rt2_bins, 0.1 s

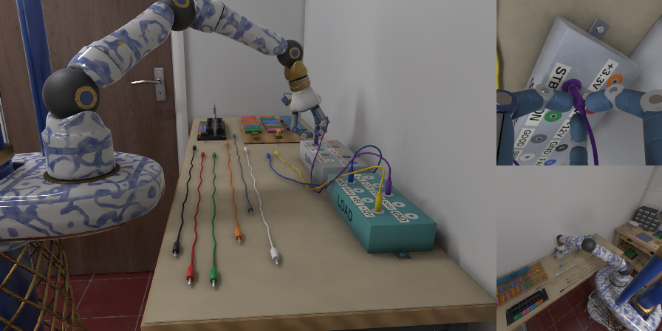R 655 266 935, 35 0 -94, 94 0 35, 15, tips 0 -15 132, 13 8 132, -14 7 132. Base. Camera 361 -862 1215, 8 95 -31, 100 -8 0

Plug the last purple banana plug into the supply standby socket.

0 128 129 130 128 128 128 233 128 129 128 129 128 129 128 128 128 128 128 128
